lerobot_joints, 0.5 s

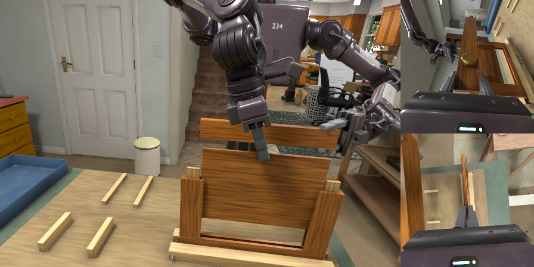R joints 112 16 -129 66 -46 43 -114, 630 -64 289, 1 35 -94, 100 -4 0, 5. L joints 7 61 -37 112 -3 22 -40, 508 106 284, 54 -84 0, -1 0 -100, 49. Torso joints 850. Base. Camera 1075 -174 495, -93 -4 -36, -6 100 5
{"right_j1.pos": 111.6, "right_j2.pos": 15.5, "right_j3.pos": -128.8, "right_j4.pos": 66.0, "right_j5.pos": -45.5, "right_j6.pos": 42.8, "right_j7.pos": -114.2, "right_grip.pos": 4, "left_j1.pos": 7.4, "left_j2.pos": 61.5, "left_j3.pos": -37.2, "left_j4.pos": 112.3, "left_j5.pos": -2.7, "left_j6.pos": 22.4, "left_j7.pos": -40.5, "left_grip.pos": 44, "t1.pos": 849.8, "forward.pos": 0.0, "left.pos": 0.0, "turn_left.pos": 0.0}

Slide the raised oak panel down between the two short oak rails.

{"right_j1.pos": 105.4, "right_j2.pos": 15.2, "right_j3.pos": -129.6, "right_j4.pos": 64.7, "right_j5.pos": -41.8, "right_j6.pos": 38.7, "right_j7.pos": -114.5, "right_grip.pos": 0, "left_j1.pos": 7.0, "left_j2.pos": 61.0, "left_j3.pos": -37.2, "left_j4.pos": 111.9, "left_j5.pos": -2.0, "left_j6.pos": 23.3, "left_j7.pos": -40.6, "left_grip.pos": 35, "t1.pos": 850.0, "forward.pos": 0.0, "left.pos": 0.0, "turn_left.pos": 0.0}
